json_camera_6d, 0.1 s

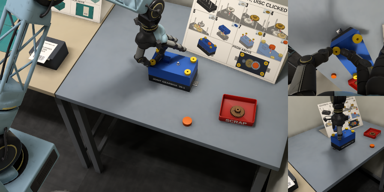R 32 -142 1561, 6 59 80, 86 -44 26, 19, tips 0 -21 176, 30 125 156, 0 22 177, -30 127 155. Base. Camera 1291, -6 -59 -80
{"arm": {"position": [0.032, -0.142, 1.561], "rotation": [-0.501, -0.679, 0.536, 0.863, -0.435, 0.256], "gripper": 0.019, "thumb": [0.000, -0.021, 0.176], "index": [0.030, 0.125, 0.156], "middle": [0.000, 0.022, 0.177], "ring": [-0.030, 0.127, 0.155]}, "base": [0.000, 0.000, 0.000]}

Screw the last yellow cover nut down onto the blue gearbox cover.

{"arm": {"position": [0.032, -0.143, 1.561], "rotation": [-0.090, -0.800, 0.593, 0.994, -0.108, 0.005], "gripper": 0.004, "thumb": [0.000, -0.009, 0.171], "index": [0.030, 0.127, 0.155], "middle": [0.000, 0.014, 0.174], "ring": [-0.030, 0.127, 0.155]}, "base": [0.000, 0.000, 0.000]}
